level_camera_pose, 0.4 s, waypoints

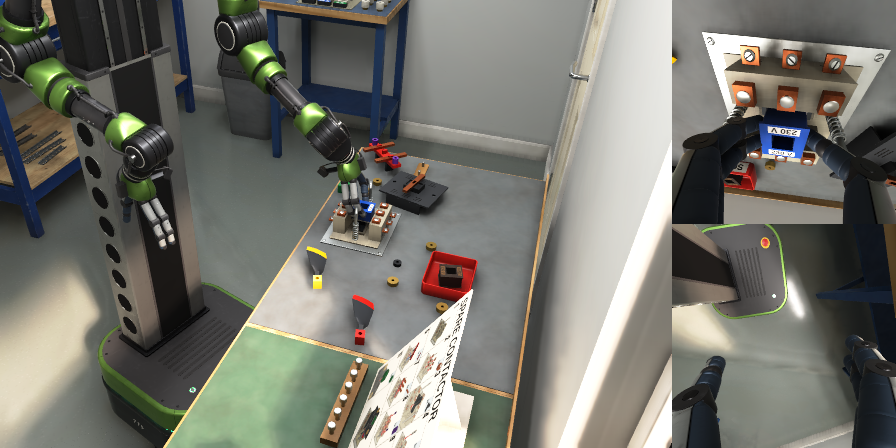R -408 844 1146, 3 100 -4, 77 -4 -64, 126, tips 0 -75 146, 12 74 147, -12 74 147. L 85 915 1351, 31 94 -18, 35 6 94, 41, tips 0 29 145, 12 -29 146, -12 -29 146. Base. Camera 1732, 1 58 81, 100 -2 0
R398711536503600496577496436126t500500500i500500500m500500500 L521729588531594482535506594041t500500500i500500500m500500500 B500500500

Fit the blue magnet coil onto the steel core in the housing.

R398711536502600496577496436126 L521734588531594482535506594026t500485496i500512497m500512497
